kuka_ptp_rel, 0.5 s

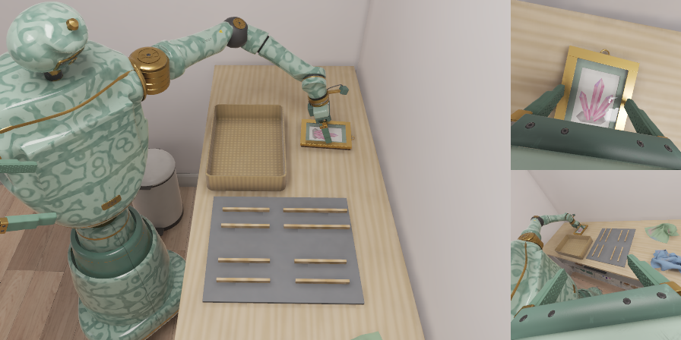R joints 84 59 -26 115 -83 99 -35, 390 -181 475, 12 85 -51, 97 -22 -14, 110. L joints 88 96 -110 73 -98 50 4, 338 739 37, 25 21 -94, 64 -77 0, 110. Torso joints 297. Base. Camera 994 -254 1028, -50 48 -72, 70 72 0

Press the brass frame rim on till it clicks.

R: PTP_REL {A1 -0.11, A2 -0.02, A3 -0.06, A4 -0.02, A5 -0.04, A6 -0.06, A7 -0.06}
L: PTP_REL {A1 -0.48, A2 10.29, A3 16.40, A4 15.11, A5 -14.21, A6 18.52, A7 0.59}
L: GRIP(110.0)
